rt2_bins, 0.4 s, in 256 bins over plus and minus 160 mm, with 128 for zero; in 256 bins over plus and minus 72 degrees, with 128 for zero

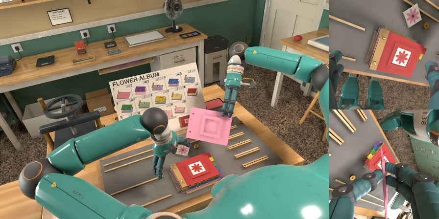R 432 -151 1094, -46 47 -75, -64 41 65, 0, tips 0 -8 145, 12 7 146, -12 7 146. L 366 97 1031, 21 -23 -95, 28 -92 29, 126, tips 0 74 146, 12 -72 147, -12 -73 147. Base. Camera -157 262 1638, 78 -23 -59, -35 -93 -10

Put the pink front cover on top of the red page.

0 101 168 131 133 149 118 255 128 128 128 128 128 128 128 128 128 133 115 161 106 123 149 0 128 128 128 128 128 128 128 128 128 128 128 128
